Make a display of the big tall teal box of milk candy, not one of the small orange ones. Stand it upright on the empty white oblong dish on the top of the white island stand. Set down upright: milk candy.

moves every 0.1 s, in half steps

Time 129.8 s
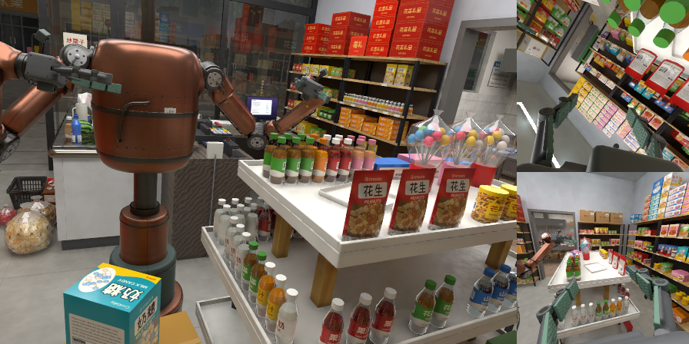C517 R408524478598511515518474405103e303581511 L549517566492502400593537493101e507583661

R544524495520500514500 L447438466487522537500
R542526496520502514500 L448438470488522538500
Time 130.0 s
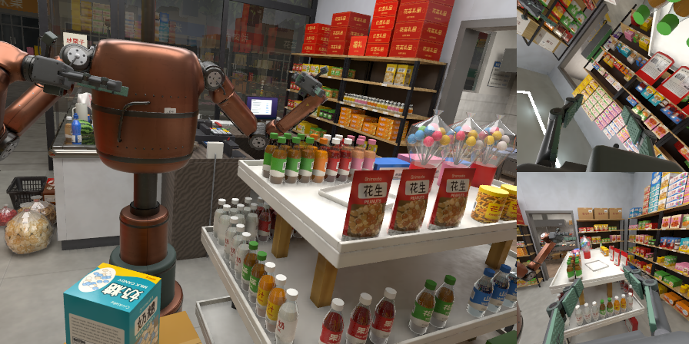C517 R412526477598514516519481404085e304580509 L544511563485497401587547485083e509582659

R540528496519502512500 L454440473489522537500
R538530498520504511500 L458442474491520538500
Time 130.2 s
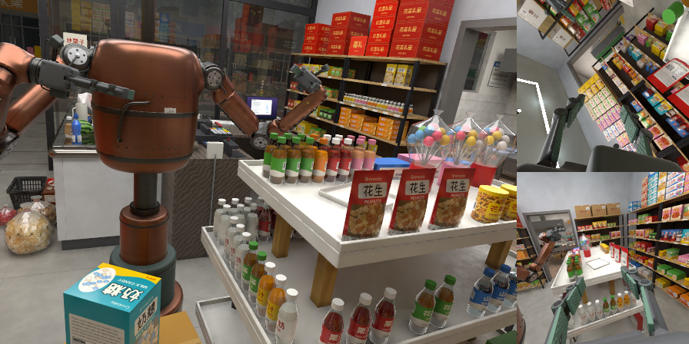C517 R416529477597517516519487403080e305579508 L540505561479492403579557478080e512581656

R534534499520504511500 L463444475491520538500
R533534501521506512500 L464444477492518540500
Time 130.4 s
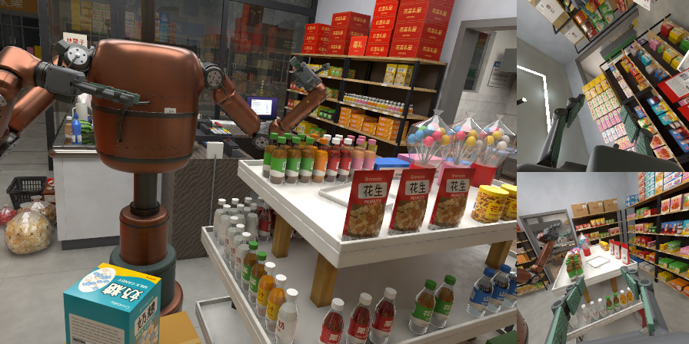C517 R419532477597519516518495402080e306578507 L536500558474487404570565472080e514580654

R533534501519506512500 L467448477494518538500
R530536501519508512500 L473450477495518540500
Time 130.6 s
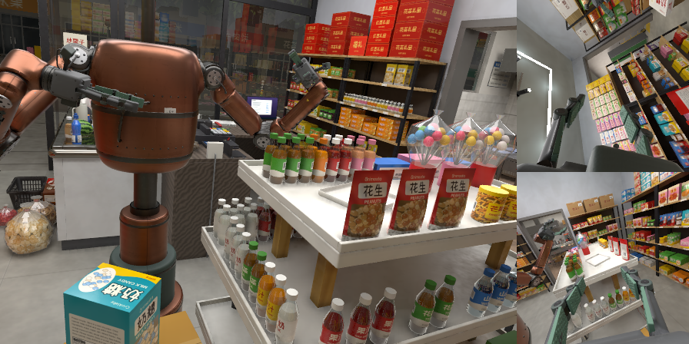C517 R422535477596522516516501401080e306578506 L533496556471482406560573467080e515579652

R528540502520508511500 L475454476497518541500
R526540502520510511500 L478454474497518541500e515496473
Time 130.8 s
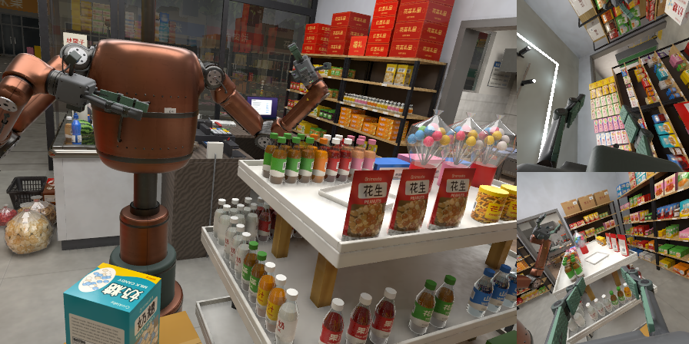C517 R425539477596524515513508401080e307578506 L531491554468477408548580463080e517579650

R524540504519510510500 L478456474498516540500e514496471
R521542507519510510500 L481460474499516541500
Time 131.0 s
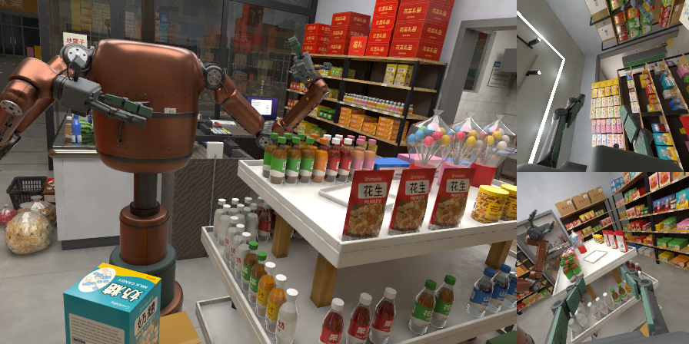C517 R427542477596526513509514401080e307578507 L530487551467472410535585461080e518578647

R520544505520512508500 L484462473502516541500
R519544507520512508500e502516513 L487466471502516541500
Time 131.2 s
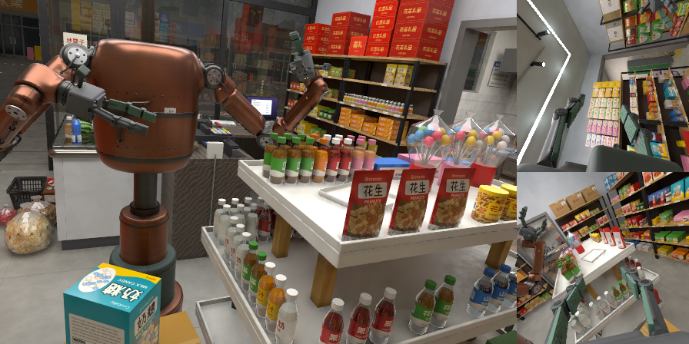C517 R429547478595528511505521402080e307579507 L528484549466469411522589460080e520577646

R517544508519514507500e502516516 L487466468502516541500
R516546507517514508500e500516517 L489470465504514542500
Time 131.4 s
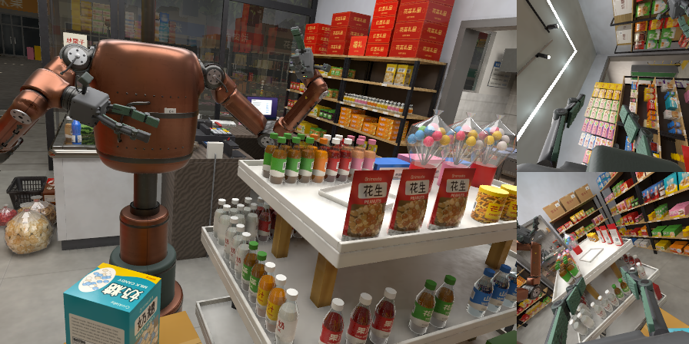C517 R431551479595530509501527404080e307581509 L527481546466465413508591460080e521576644

R514548508517514508500e496514518 L489472462504514542500
R511548508519514507500 L489476462505514541500
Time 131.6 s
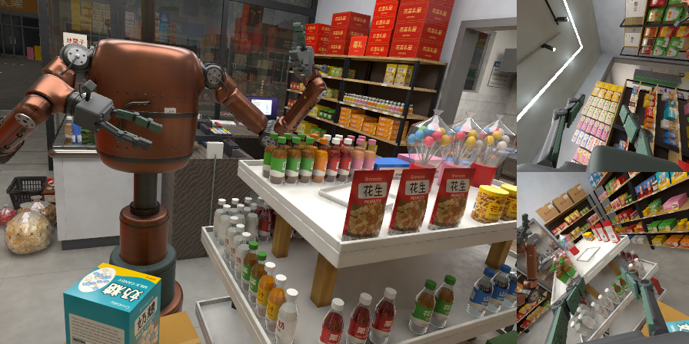C517 R432555479595532506496532405080e307582511 L526479542467462414493592461080e522575643

R510548510517514505500 L489478459505514541500
R507550510517514505500 L489480456508514541500
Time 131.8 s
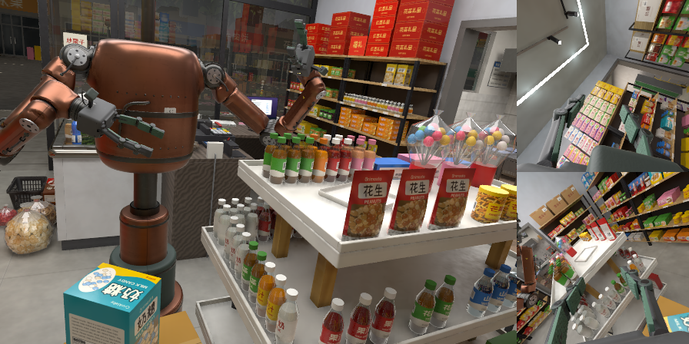C517 R433560480594533504491537408080e306584513 L525477538468459415480591464080e523574642

R506552508517516505500 L489482454508514541500
R503552508518516504500 L488484452511514541500
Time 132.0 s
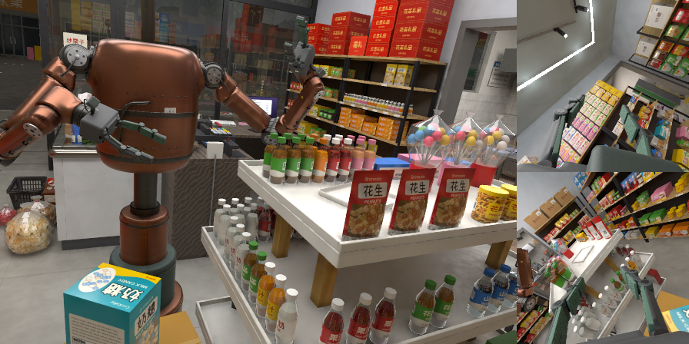C517 R433565481594534501485542411080e305585515 L524475534469457415466588468080e525572641

R503552511517516502500 L486488448511514541500
R502552513517516502500 L485490447511512541500
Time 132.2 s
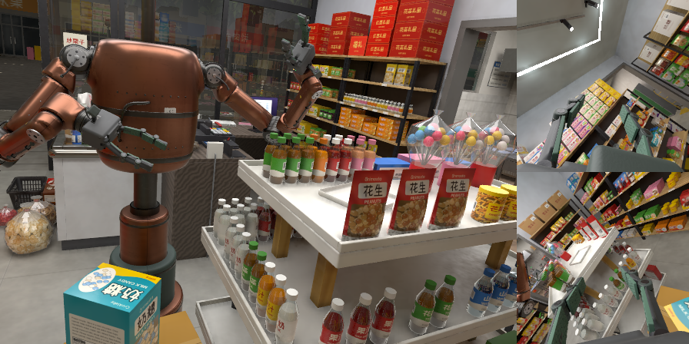C517 R434569482594535498481547414080e304587518 L523474529471456415454584473080e527570640

R500552511517518502500 L485494444511512541500
R499554510517518502500 L483496442512512539500
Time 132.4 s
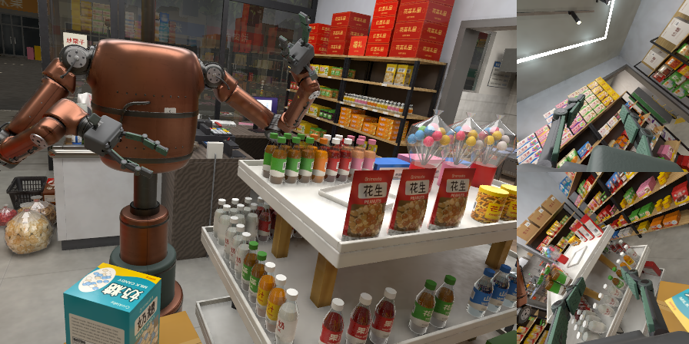C517 R434574483593536495476552418080e304589521 L522473524473456414442578477080e529567639

R497552511516518501500 L480498440515514539500
R495554511516518501500 L479500438515514539500
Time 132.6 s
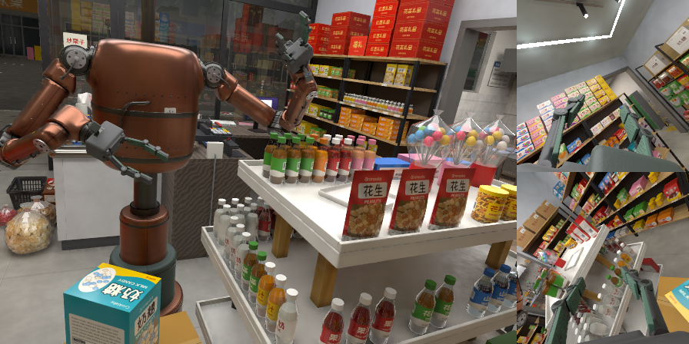C517 R434579484593536491471555422080e303591525 L520473518475456414432571484080e531564638

R495554511516518501500 L476502435515512539500
R492554511516518501500 L475506434515512539500
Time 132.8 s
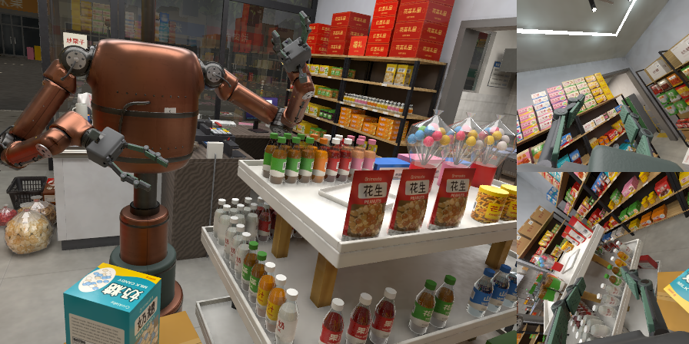C517 R433584485592537488466559427080e302594529 L518473512477457413423563490080e534559637

R492552511514518500500 L472510431518512539500
R489552512516518498500 L470512430518512539500
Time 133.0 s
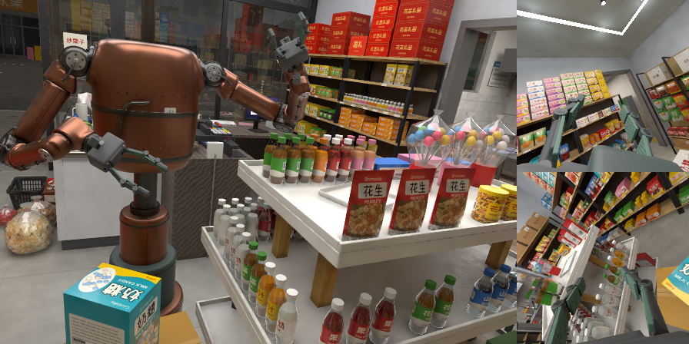C517 R432589486591538484462562432080e301596534 L515474505478459411415553496080e536555635

R489552512516518498500 L466514429519512538500
R486554512516518498500e500526566 L462516430519512538500
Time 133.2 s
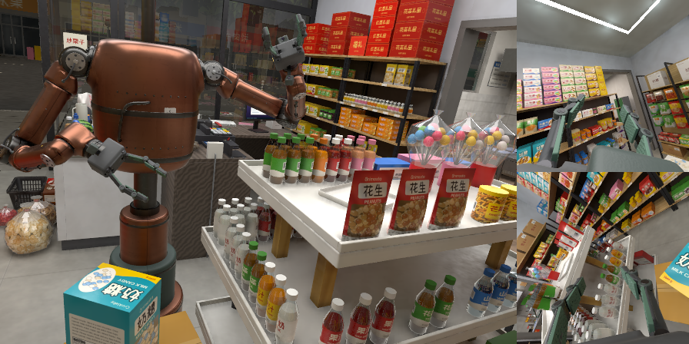C517 R431594487591538481459566437080e301598539 L512476499480461410409542503080e539549632

R485554510514518497500e500526569 L457518429521512536500
R485552510514518497500e500522569 L456522427522512538500
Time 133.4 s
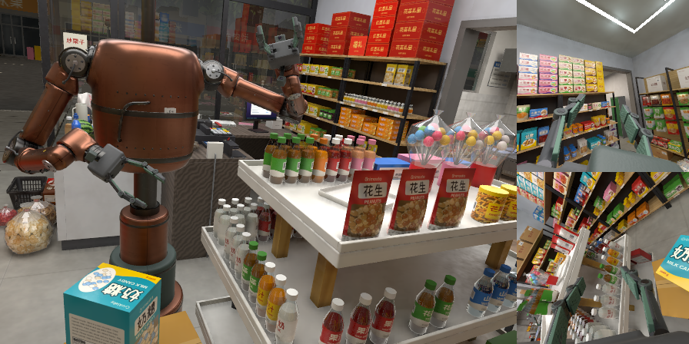C517 R430599488590538477456569443080e301600546 L509477492480465409405531508080e541543628

R483550512514520497500e499518568 L453526427523512536500
R483550512514520497500 L450530427523510536500
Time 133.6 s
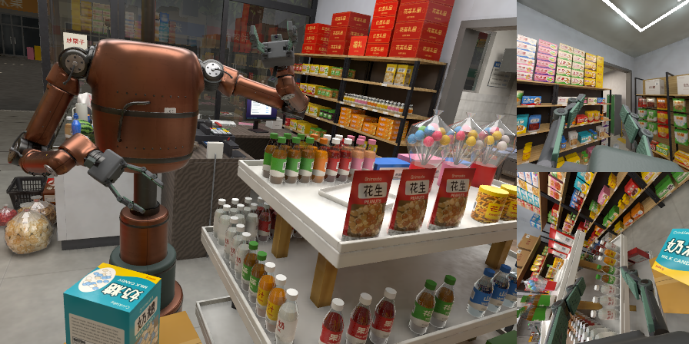C517 R429603489589538474454572449080e301602552 L504480485481469407403518514080e543537624

R480552512514520497500 L446532429525510535500
R479550510514518494500 L443536429525512535500e509438439
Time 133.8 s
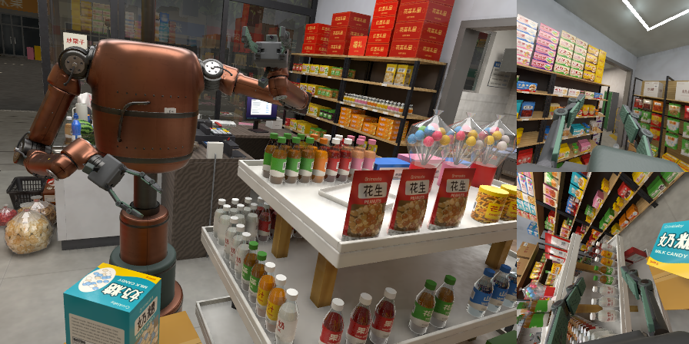C517 R427608490587538470452575455080e301603558 L500483479481473405402506518080e544533618

R479550510514518494500 L441538429526512533500e504446435
R479548510514518494500 L438542429526512533500
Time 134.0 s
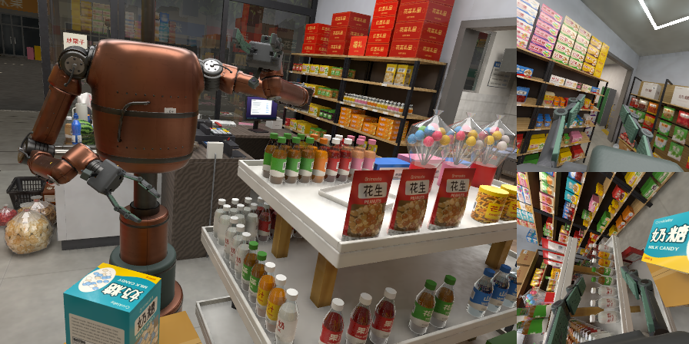C517 R425613491586538467451578461080e301604564 L494486472480479404403494521080e544528612

R478548509514520494500 L433544431529512533500
R476548510514520494500 L431548434529512533500
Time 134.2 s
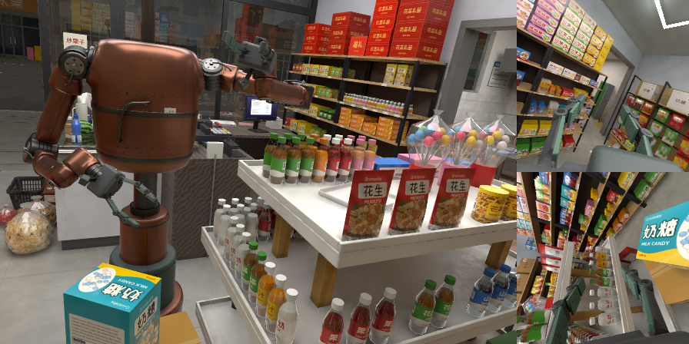C517 R423617492585538463450581468080e301605570 L489491466479485404405481524080e544526605

R475546509513518493500 L428552436529510533500
R473546510513518493500 L424556438530510532500
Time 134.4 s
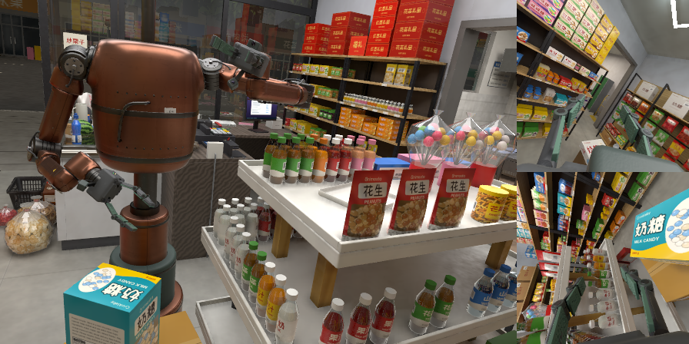C517 R421621492584537460451583474080e301605576 L482496460477491403408469525080e543524599

R473544508513518493500 L422560439532510530500e480482423
R473544508513520493500 L421564444532510530500e479480427
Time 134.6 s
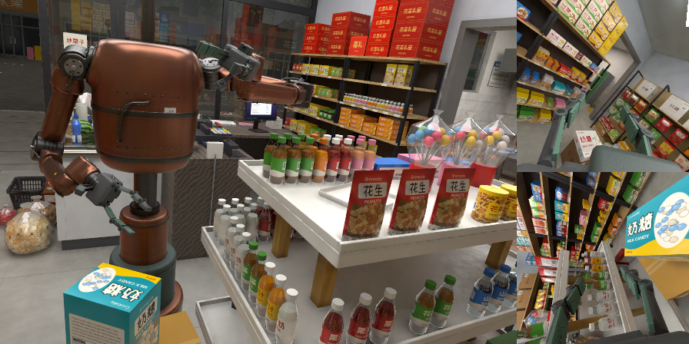C517 R418625493582537456451585480080e301605581 L475501454474498403413458524080e541523591

R473542508513520493500 L423568448530510529500
R472542509513518493500 L423572451532510528500
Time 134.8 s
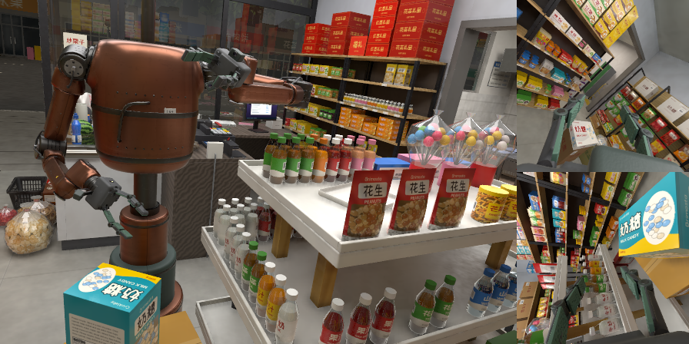C517 R416629494580537453452587487080e301604586 L468508450471504404418448522080e539522585

R470540508513518493500 L423574454535510528500
R470540505511518491500 L421580458536508526500
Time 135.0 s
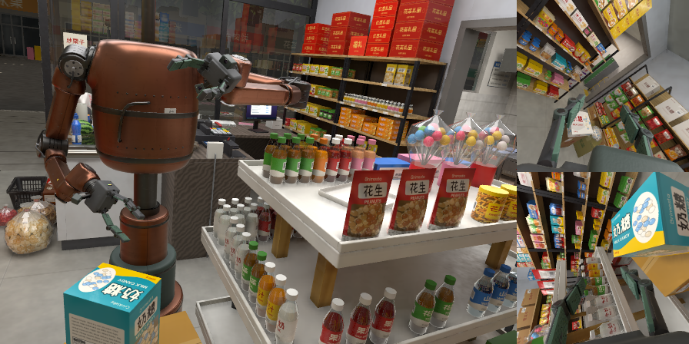C517 R413633494578537450454588493080e301604590 L461514445468512406424438518080e536522578

R470538505513518490500 L423584462536508526500
R470538505513518490500 L423590468537508525500e466492440
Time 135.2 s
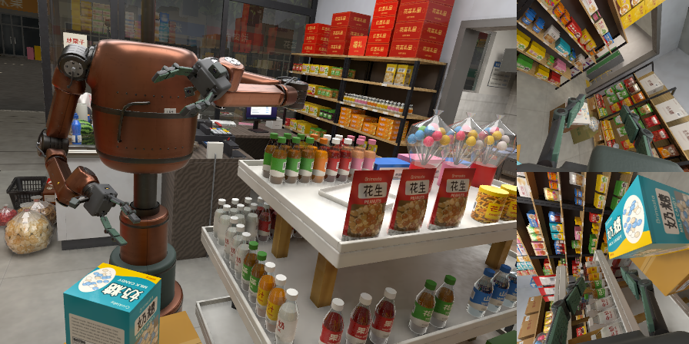C517 R410636495577536447457590499080e300603592 L454522442464519409429430513080e533522573

R472536506513518490500e485488516 L427592472537506525500e465490444
R470536505513518490500e480488509 L430596477537506522500
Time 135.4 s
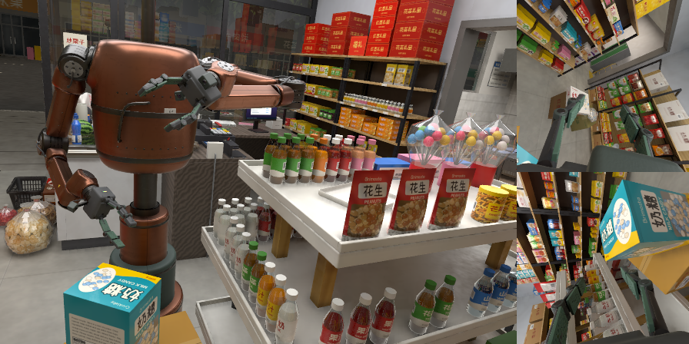C517 R408640495575536444460591505080e299602594 L448531439460527412435424506080e530522567

R469534503513518490500e472486498 L432600482539506520500
R468534502513518490500e463486484 L436604486540506519500
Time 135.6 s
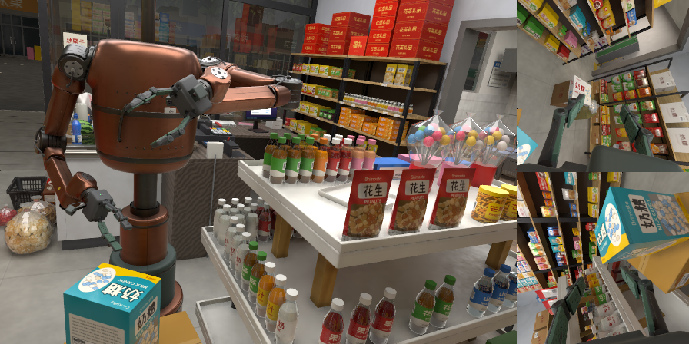C517 R405643496573536441463592511080e297601594 L441540437456535417441420498080e527521563

R470530502510518490500e448480459 L440608490541504518500
R469530501510518490500e438476438 L449612495543502516500
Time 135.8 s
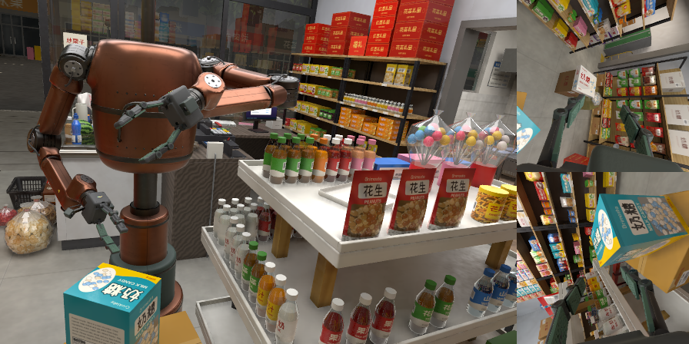C517 R402646496570535438467593516080e292599591 L436550436453542422445417488080e523520558

R469528501510518490500e442476433 L455616501541502515500
R467528499513516490500e455478446 L461616506543500513500
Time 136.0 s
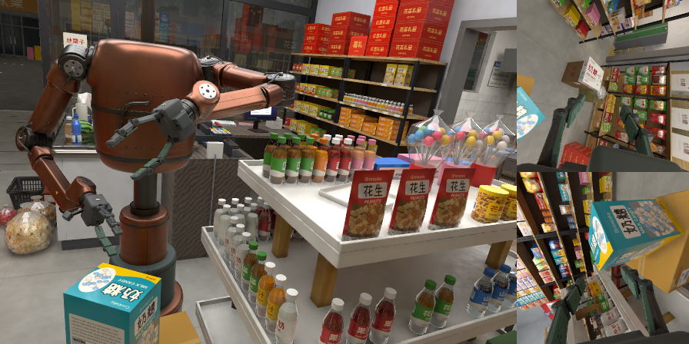C517 R399648496568535436471594521080e287597585 L432561436451550429449417477080e520519554

R469526498513516490500e471484464 L469620512543500510500
R469526498511516488500e483490481 L479618516544498509500
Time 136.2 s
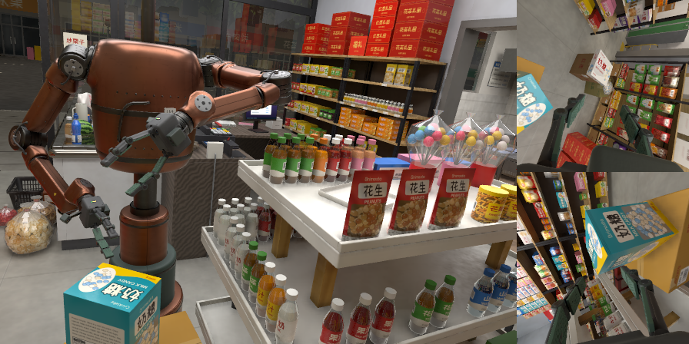C517 R396651495566536434475593526080e284595581 L429572437449557436452419466080e517517551

R469524498511518488500e487492490 L488622521544496506500
R467522496511518488500e490494496 L498620526545494505500e461486465
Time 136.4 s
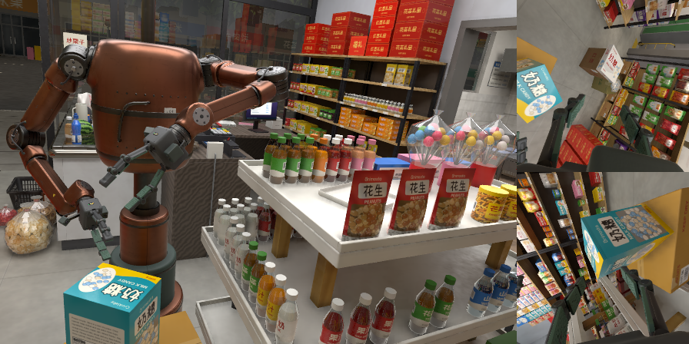C517 R394653495563535431481593530080e282595579 L428583439448564444455423455080e513515547

R469522495511518488500e493496499 L511620529544492503500e464506471
R469522495511516488500e494496500 L522616532544492501500
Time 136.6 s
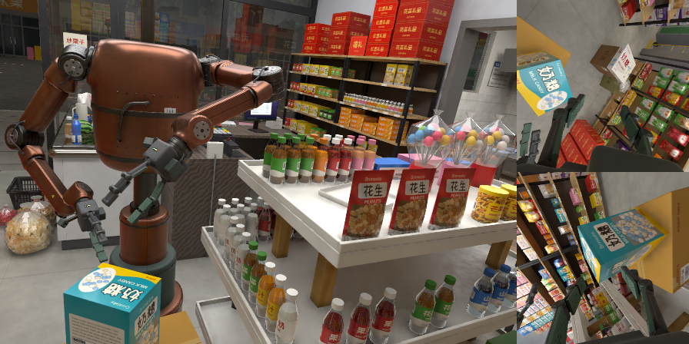C517 R391655495561535429486593534080e281594579 L429594441448571452457430443080e510515545

R470520494511516488500 L535616536544490498500
R470518494512516487500 L547608537542486496500
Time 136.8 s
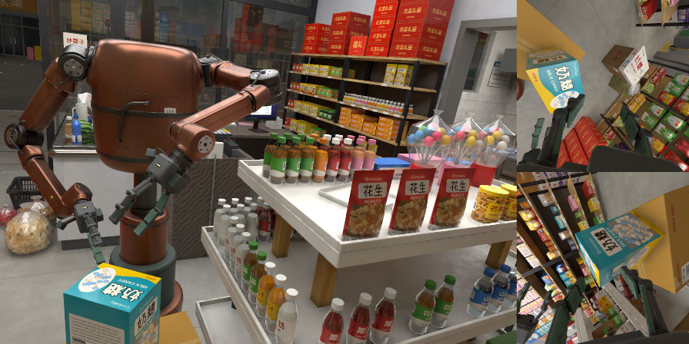C517 R388657494559536427491592538080e281594579 L433605445450577460458438433080e507518543

R470516491512518487500 L557602538542482496500
R470516491512518487500 L572594538539480494500
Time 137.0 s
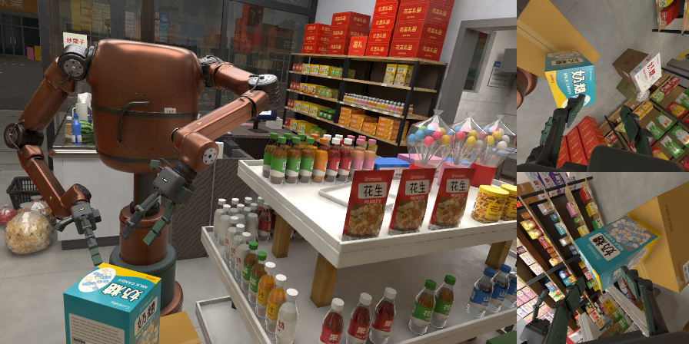C517 R385658493556536426498591542080e281593579 L438614448453582468462448423080e506522543

R470514491510518487500 L581584537538478492500e493524499
R473512491508516489500 L587570534534476491500e497514500
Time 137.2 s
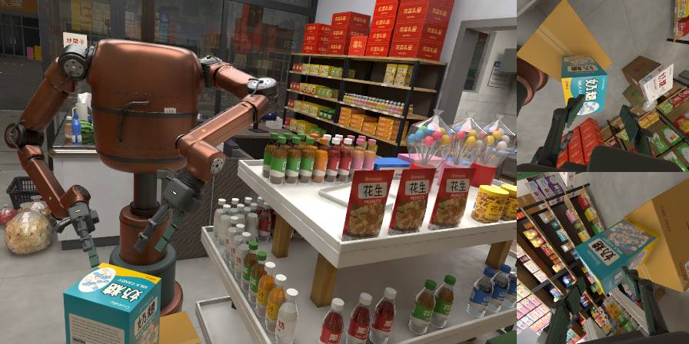C517 R382660492553536424504589545080e281593580 L446622451457587474467458415080e506525543

R476510491508514489500 L583554527528476491500e500508503
R483506492507510493500 L561536520520482494500e500504500
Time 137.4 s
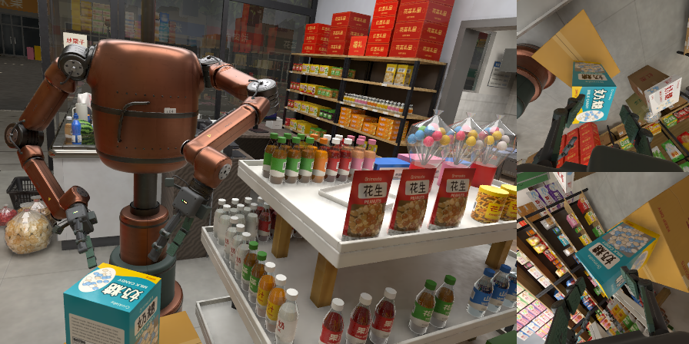C517 R380661491551537422509588547080e281593580 L453626454461590479472467410080e506526543

R490502496 L533516509510490496500
L510504504
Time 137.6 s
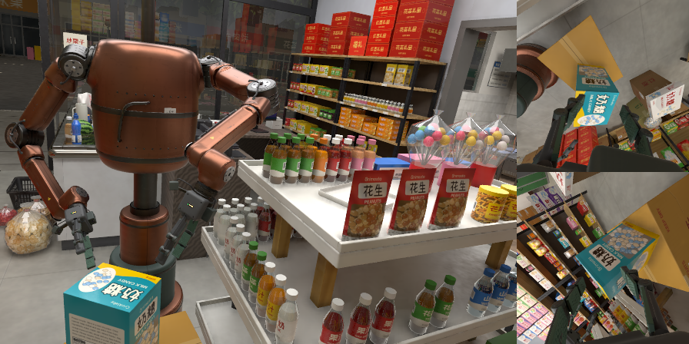C517 R380661491551537422510587548080e280593580 L455628454462590480474469408080e506526543

hold
hold
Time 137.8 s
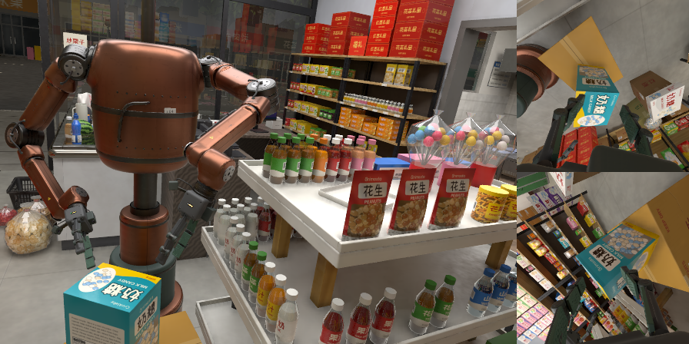C517 R380661491551537422510587548080e280593580 L455628455462591480474469408080e506526543

L503500500
R497502500501502499500 L511504503503496500500
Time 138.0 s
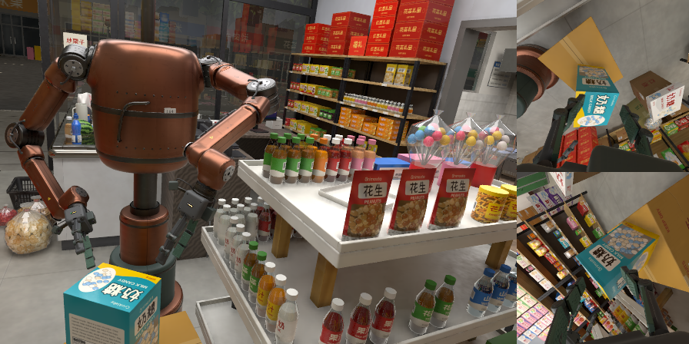C517 R380661491551537422510587548080e281593580 L456628454463591480474469408080e506526543

R496502499503502497500 L523508505504494498500
R494502497 L520506505504494498500
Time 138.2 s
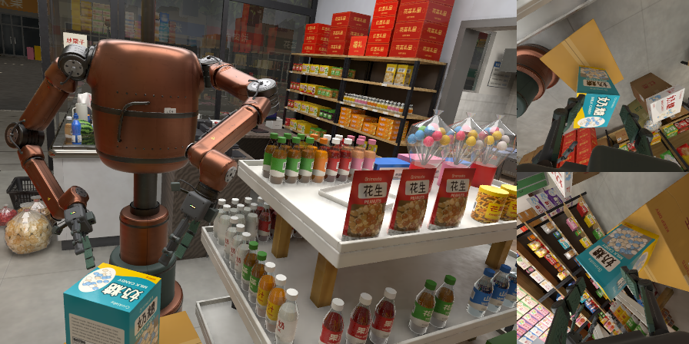C517 R379661491550537422512587549080e280593580 L458629455463591481476471407080e506526543

hold
hold
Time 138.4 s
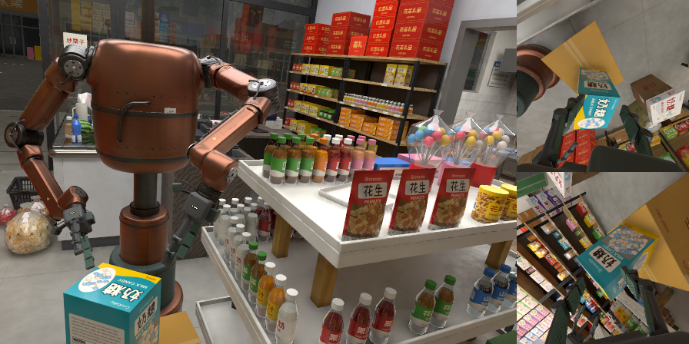C517 R379661491550537422512586549080e280593580 L458629455464591481477472407080e506526543

hold
R500506492500502500500 L499520499
R498514482 L496542496
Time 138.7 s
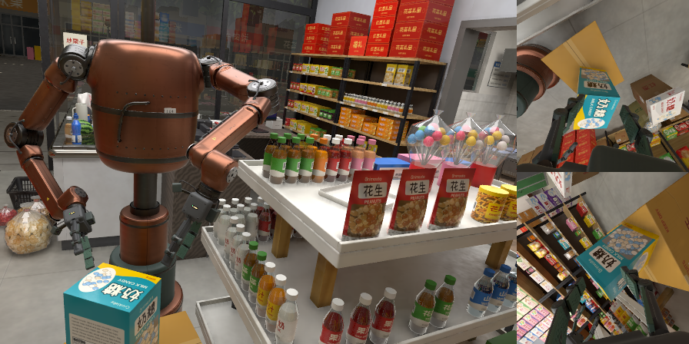C517 R379661490550537422512586549080e280593580 L459629455464591481477472407080e506526543

R499522469 L491572495
R499528460 L490588490
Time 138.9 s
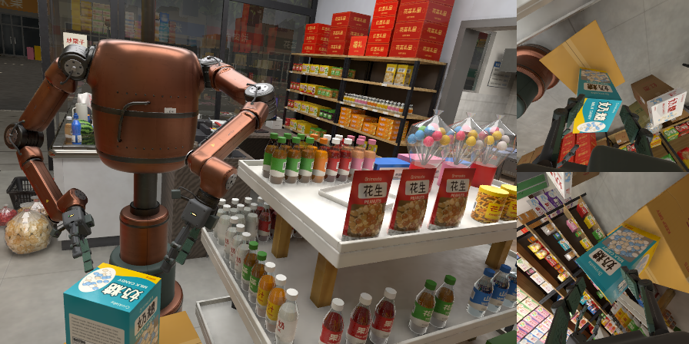C517 R379663488550537422512586549080e281594577 L458635455464591481477472407080e504531542

R501532456 L486600492
R505532455 L481602493
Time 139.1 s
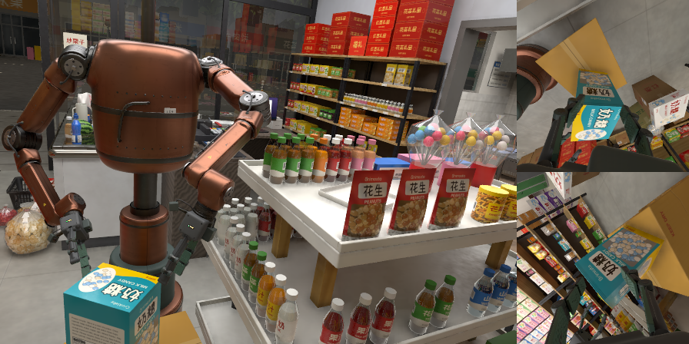C517 R379666484550537422512587549080e282595573 L457644454463591482477472407080e499539541

R508532455 L477600495
R509530456 L473596496e423572490
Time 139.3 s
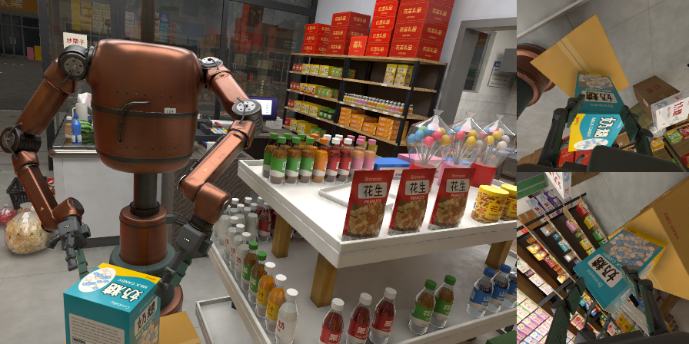C517 R379669480550537422512587549080e284596568 L455654453463591482477472407080e493547541

R509526462 L473584496
R511520469 L477568495
